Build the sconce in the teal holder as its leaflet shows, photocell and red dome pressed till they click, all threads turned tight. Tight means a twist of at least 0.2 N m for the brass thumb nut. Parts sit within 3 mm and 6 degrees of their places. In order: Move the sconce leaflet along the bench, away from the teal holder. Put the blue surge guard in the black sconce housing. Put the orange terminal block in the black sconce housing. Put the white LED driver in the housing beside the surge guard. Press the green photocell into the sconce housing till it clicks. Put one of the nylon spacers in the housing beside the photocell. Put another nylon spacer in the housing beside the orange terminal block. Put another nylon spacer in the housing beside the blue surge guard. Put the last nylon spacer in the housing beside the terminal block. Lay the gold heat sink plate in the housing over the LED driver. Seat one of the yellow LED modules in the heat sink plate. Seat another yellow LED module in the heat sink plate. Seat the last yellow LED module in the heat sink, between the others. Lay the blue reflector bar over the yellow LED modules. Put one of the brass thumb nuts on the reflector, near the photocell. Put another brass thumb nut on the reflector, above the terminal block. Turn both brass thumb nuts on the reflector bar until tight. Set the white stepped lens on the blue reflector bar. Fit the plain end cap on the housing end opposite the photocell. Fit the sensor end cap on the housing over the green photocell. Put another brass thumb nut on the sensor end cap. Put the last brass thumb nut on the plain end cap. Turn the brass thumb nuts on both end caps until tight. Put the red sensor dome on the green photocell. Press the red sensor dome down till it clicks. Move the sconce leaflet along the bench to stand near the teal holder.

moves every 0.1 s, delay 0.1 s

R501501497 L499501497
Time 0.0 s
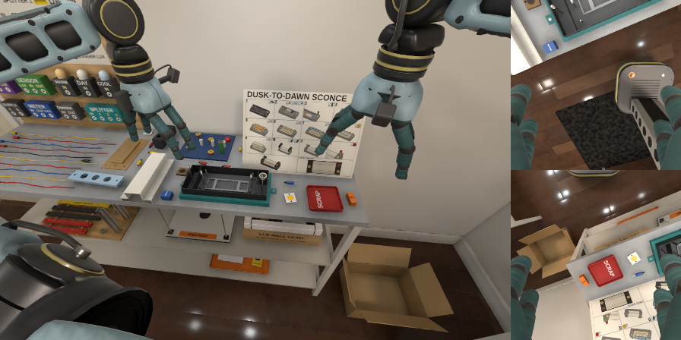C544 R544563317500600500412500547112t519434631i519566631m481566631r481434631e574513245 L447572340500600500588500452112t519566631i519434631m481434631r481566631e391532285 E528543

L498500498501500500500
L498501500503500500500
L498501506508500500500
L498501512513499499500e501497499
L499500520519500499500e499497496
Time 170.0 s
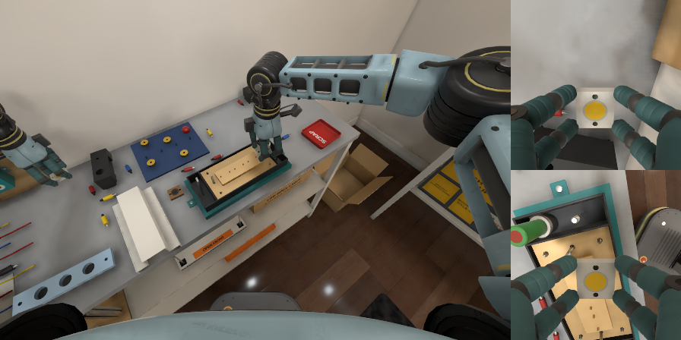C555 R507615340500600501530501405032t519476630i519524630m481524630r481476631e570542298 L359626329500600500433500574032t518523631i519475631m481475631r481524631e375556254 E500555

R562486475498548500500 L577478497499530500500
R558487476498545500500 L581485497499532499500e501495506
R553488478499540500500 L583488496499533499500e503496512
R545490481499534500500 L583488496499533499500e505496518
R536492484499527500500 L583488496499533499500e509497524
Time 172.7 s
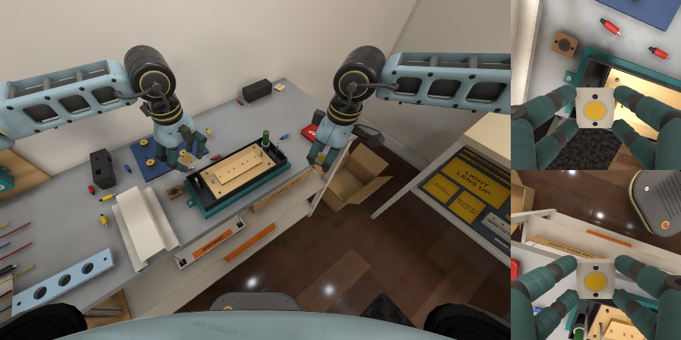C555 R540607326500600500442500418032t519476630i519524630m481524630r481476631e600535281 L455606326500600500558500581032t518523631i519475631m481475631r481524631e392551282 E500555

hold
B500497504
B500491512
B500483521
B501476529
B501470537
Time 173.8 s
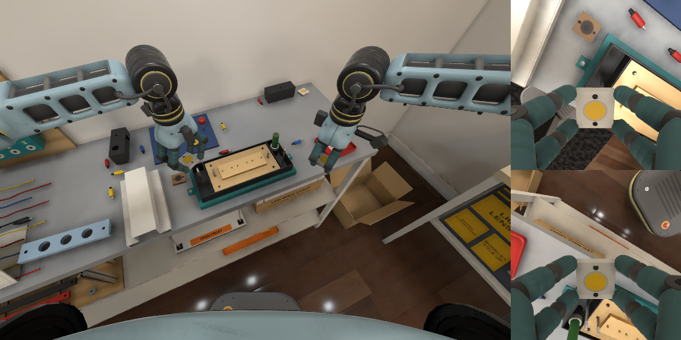C555 R542606325500600500442500418032t519476630i519524630m481524630r481476631e602536277 L457606325500600500558500581032t518523631i519475631m481475631r481524631e393551284 E500555

B505440576
B506437579
B506434583
B506433585
B505432586
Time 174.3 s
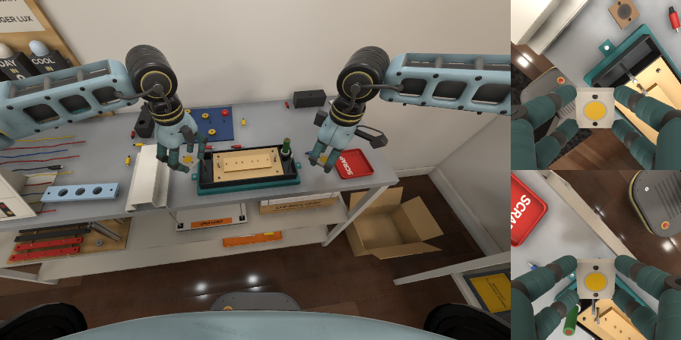C555 R542606325500600500442500418032t519476630i519524630m481524630r481476631e601536276 L456606325500600500558500581032t518523631i519475631m481475631r481524631e393551284 E500555

B505431586
B505432585
B505434584
B504435581
B505437578
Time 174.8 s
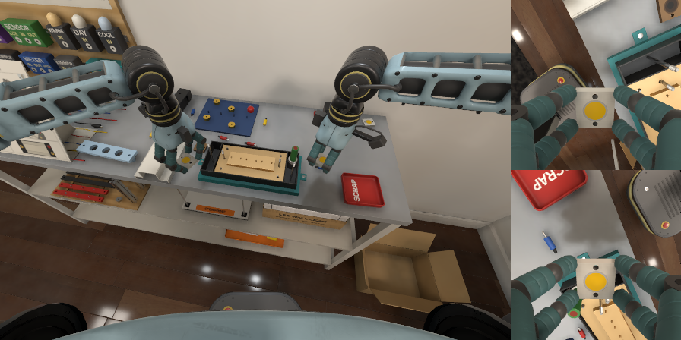C555 R540606325500600500442500418032t519476630i519524630m481524630r481476631e598535277 L454606325500600501558500581032t518523631i519475631m481475631r481524631e389551284 E500555

B505441574
B504445569
B503450563
B502455556
B502460549
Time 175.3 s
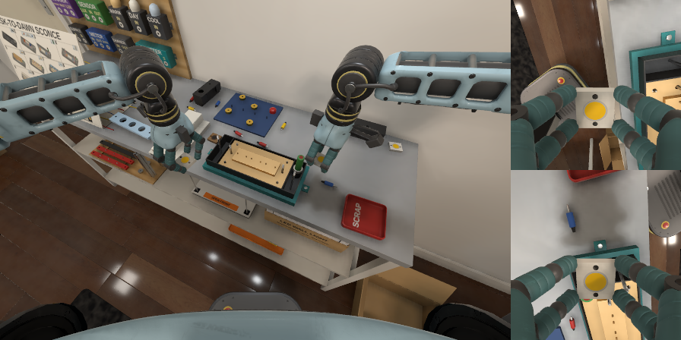C556 R539606325500600500442500418032t519476630i519524630m481524630r481476631e597535278 L454606325500600500558500582032t518523631i519475631m481475631r481524631e389551282 E500555

B501466542
B501473535
B500480527
B500486518
B500493508
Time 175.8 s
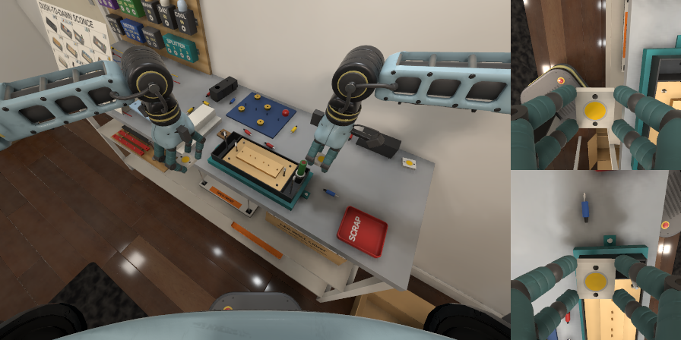C555 R539606326500600500443500418032t519476630i519524630m481524630r481476631e599535281 L454606326500600500558500581032t518523631i519475631m481475631r481524631e391551282 E500555

hold
L500500500
hold
hold
hold
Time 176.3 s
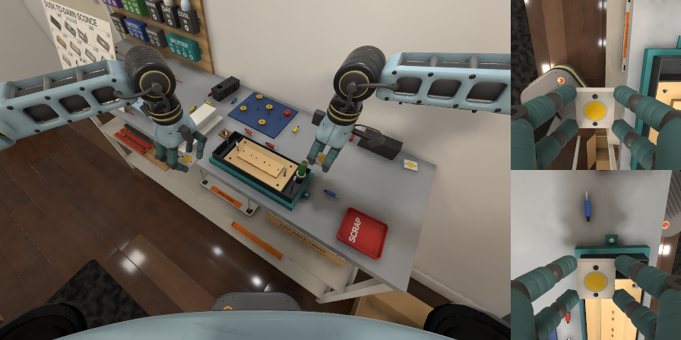C555 R540607326500600500442500418032t519476630i519524630m481524630r481476631e601535281 L455606326500600500558500581032t518523631i519475631m481475631r481524631e393551282 E500555

R487497503
R472495509
R456493515
R447494518501499500500
R442505519
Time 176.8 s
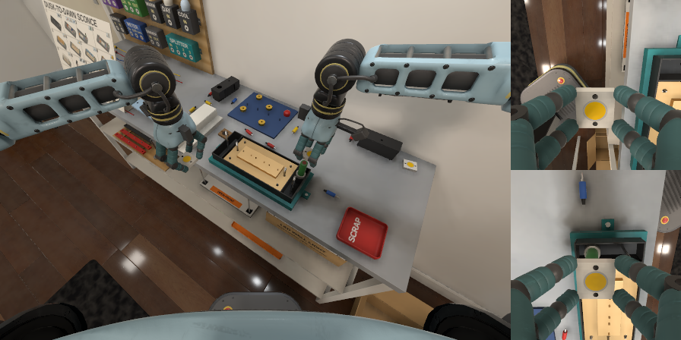C555 R531605330500600500442500418032t519476630i519524630m481524630r481476631e594535286 L455606326500600500558500581032t518523631i519475631m481475631r481524631e392551282 E500555

R444518518
R457534513
R473543508501499501500
R488544503
R496539500
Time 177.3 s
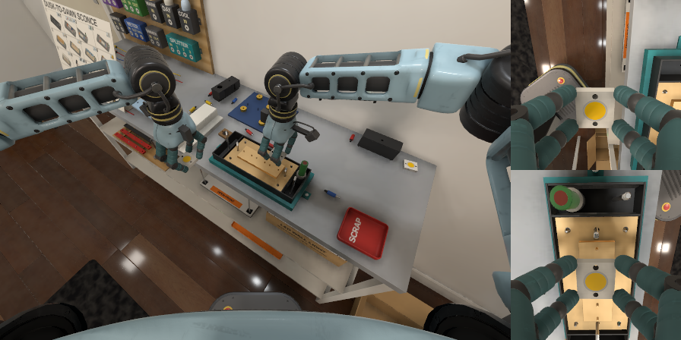C555 R512616336501600499443500418032t519476630i519524630m481524630r481476631e575540296 L455606326500600500558500581032t518523631i519475631m481475631r481524631e393551282 E500555

R500525499
hold
R501503499
hold
hold
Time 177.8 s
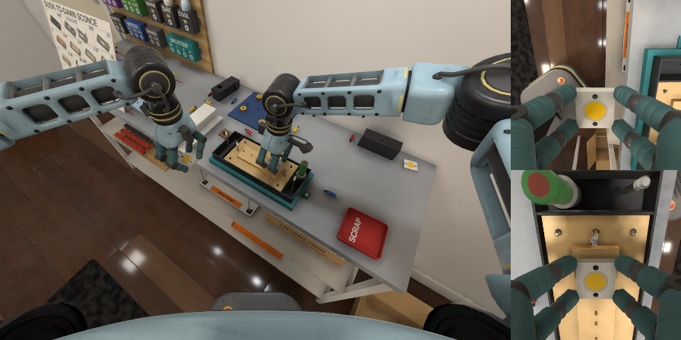C555 R512624336500600500444500417032t519476630i519524630m481524630r481476631e573545297 L455606326500600500558500581032t518523631i519475631m481475631r481524631e393551282 E500555

hold
R501501499
R501502499
R501504499501499500500
R501505499
R501506498
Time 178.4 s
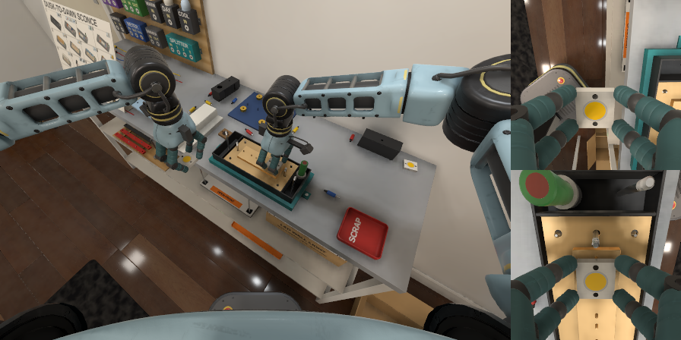C555 R512625336500600501444501417032t519476630i519524630m481524630r481476631e573545297 L455606326500600500558500581032t518523631i519475631m481475631r481524631e392551282 E500555

R501506498
R500506499e496501501
R500506499
R500504499
hold
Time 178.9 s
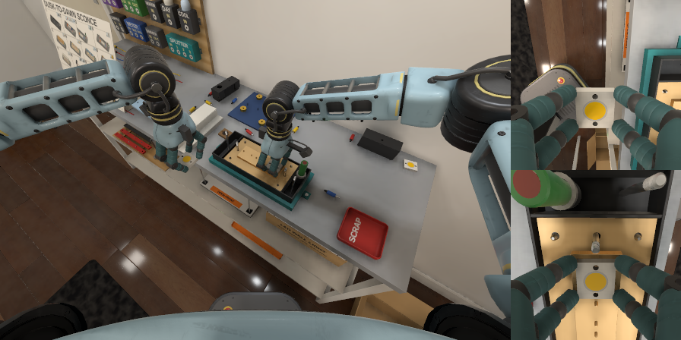C555 R512628336500600501444501417032t519476630i519524630m481524630r481476631e573545298 L455606326500600500558500581032t518523631i519475631m481475631r481524631e393551282 E500555

hold
Rt500502500i500495499m500496499r500505499
Rt500501500i500498500m500499500r500502500
Rt500499500i500501500m500501500r500499500
Rt500497500i500503500m500503500r500497500
Rt500495500i500505500m500505500r500495500
Rt500483500i500519500m500519500r500483500
Rt500479500i500529499m500526499r500478500
R500500499t500483500i500522500m500519500
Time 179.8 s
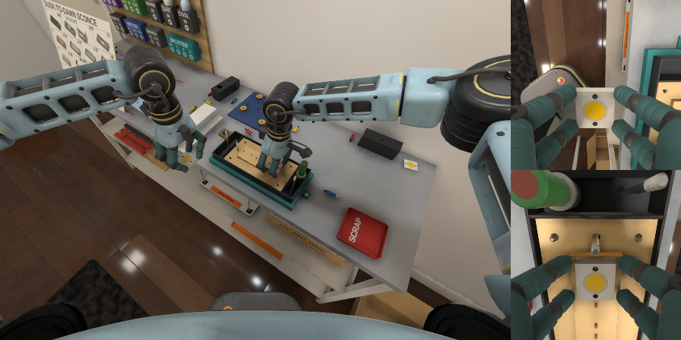C555 R512628336500600501444501417047t519468631i519531631m481531631r481469631e573546298 L455606326500600500558500581032t518523631i519475631m481475631r481524631e393551282 E500555

Ri500509500m500509500r500490500
hold
L502499500
Ri500499500 L513498507
R501498499 L526496515
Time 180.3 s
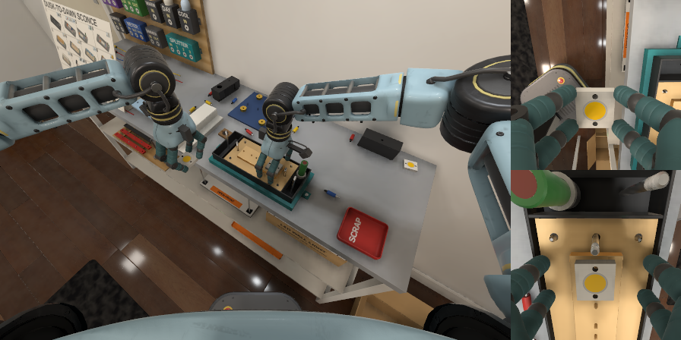C555 R512629336500600501444501417083t519451631i519550631m481549631r481451631e573546298 L455606326500600500558500581032t518523631i519475631m481475631r481524631e393551282 E500555

R501488499 L540494524
R502477500500501500500 L549493530500499500500
R507463500500503500500 L556492535
R515456500500506500500 L560495537501499500500
R532458501500512500500 L560506536
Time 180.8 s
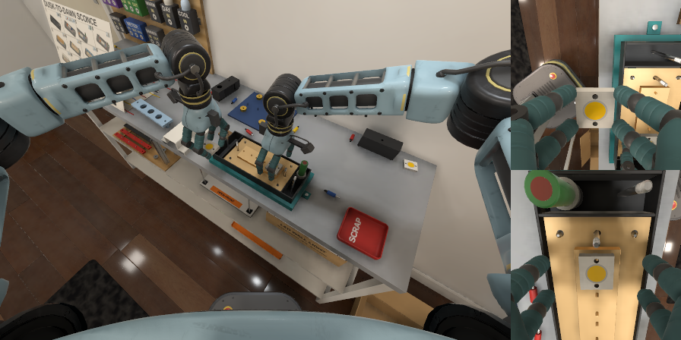C555 R512622336500600501444501417082t519451631i519550631m481549631r481451631e574543297 L471604336500600499557501582032t518523631i519475631m481475631r481524631e409550293 E500555

R550466502499518500500 L555521533502499500500
R566478504499523500500 L541536524
R574488504499526500500 L525545515
R577494504499528500500 L511545506
R577497504499529499500e540500472 L503539502
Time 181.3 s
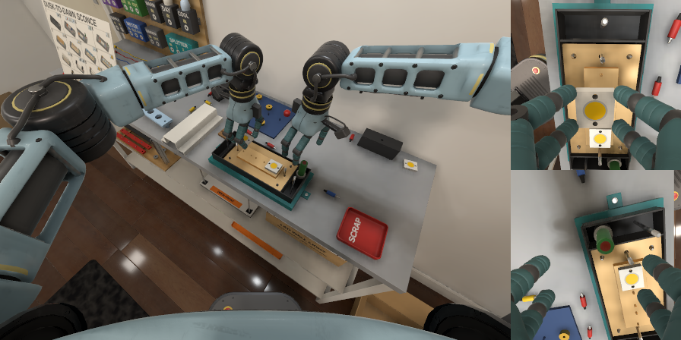C555 R533609338499600501424500435082t519451631i519550631m481549631r481451631e590537289 L491613349499600499557502582032t518523631i519475631m481475631r481524631e433555300 E500555

R577497504499529499500 L500525500
R577498504500528499500 L499513499
R578497504500528499500
R578498504500528499500
R578497504499529499500
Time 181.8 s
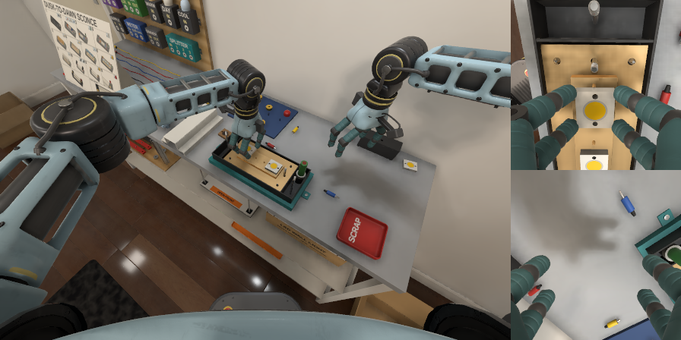C555 R565608340499600501404500471082t519451631i519550631m481549631r481451631e606538276 L492624350500600500557500582032t518523631i519475631m481475631r481524631e435560299 E500555

R578498504499529499500
R578497504499529499500e511506486
R578498504500529499500e507503491
R578499504500528499500
R576503503500528499500
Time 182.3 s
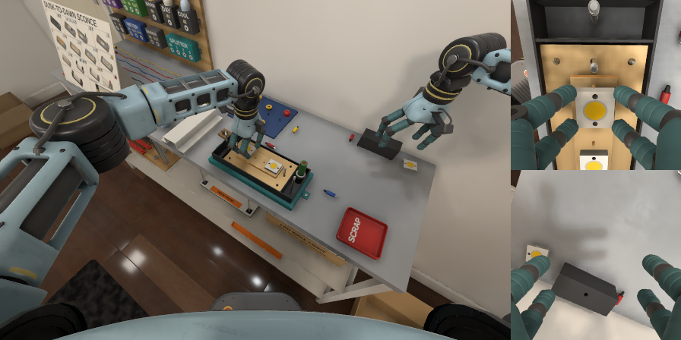C555 R598607343499600500401499512082t519451631i519550631m481549631r481451631e613541268 L492624350500600500557500582032t518523631i519475631m481475631r481524631e435560300 E500555

R570517503500526499500
R560532502500522499500
R542546502500515498500
R524552501500509498500
R510549499
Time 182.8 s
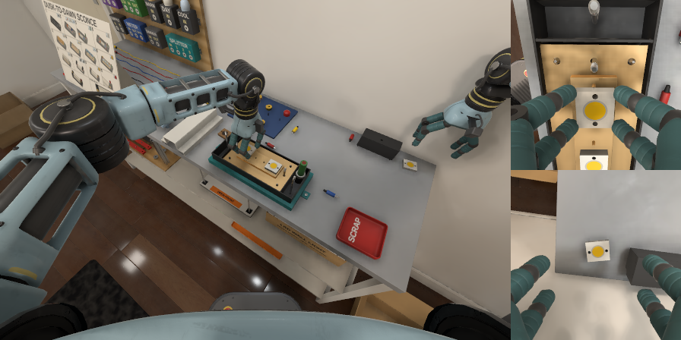C555 R626616345498600499411499546082t519451631i519550631m481549631r481451631e612546271 L492624350500600500557500582032t518523631i519475631m481475631r481524631e434560300 E500555

R504541498
R501526498
hold
hold
hold
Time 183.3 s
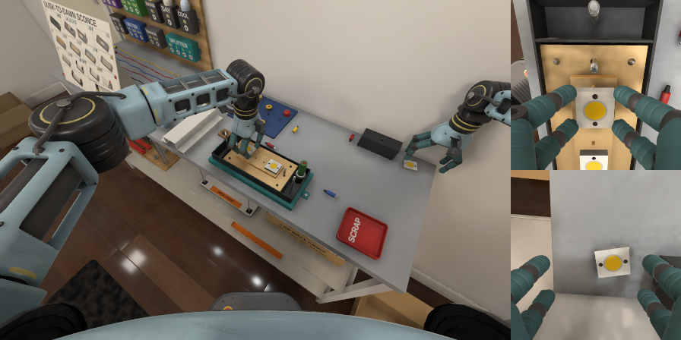C555 R629632345499600499413500549082t519451631i519550631m481549631r481451631e610553274 L492624350500600500557500583032t518523631i519475631m481475631r481524631e434560299 E500555

hold
hold
hold
R498498498
R497498498 L498499498
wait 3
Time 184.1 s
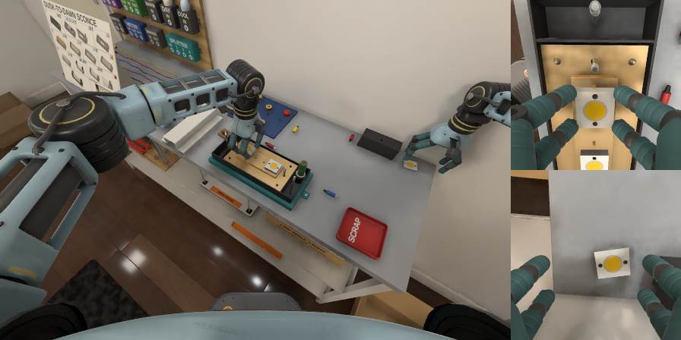C555 R629632345500600500413500549082t519451631i519550631m481549631r481451631e610553274 L492624350500600500557500582032t518523631i519475631m481475631r481524631e434560299 E500555

R493495492501488500500t500501500i500498500m500498500r500501500 L499490499
R488492486500474500500t500505501i500492501m500492501r500507501 L498483499499500500500
R486488485500462500500t500501500i500498500m500499500r500501500 L498491499
R487487488500455500500m500501500r500501500 L498506498
R490486493500452500500t500499500m500502500 L499513499
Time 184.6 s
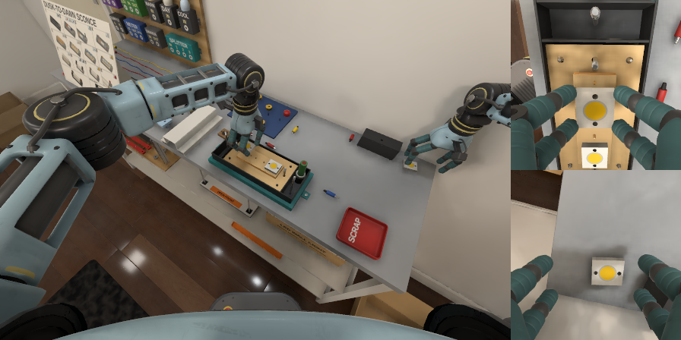C555 R626630342500600500404500527075t519454631i519545631m481545631r481454632e614551269 L491621350500600500557500582032t518523631i519475631m481475631r481524631e434558300 E500555

R492486496500451500500i500501500
R493486497500451500500
R493486497500451500500
R493486497500451500500
R494486498500452500500
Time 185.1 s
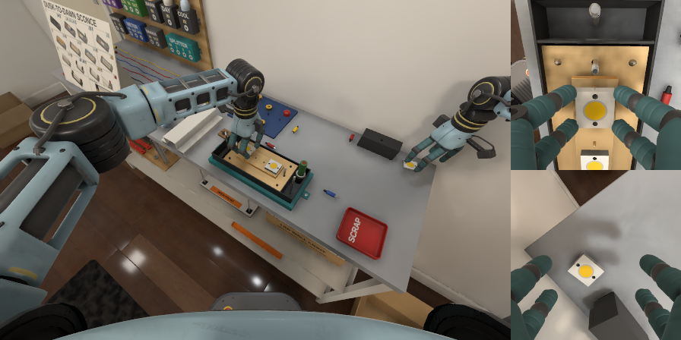C555 R623624340500600500410500457078t519453631i519547631m481547631r481454631e616550265 L491624350499600499557501582032t518523631i519475631m481475631r481524631e435560299 E500555

R496486501500452500500
R497489503500454500500
R501504507500466500500
R504521509500480500500r500499500
R505532508
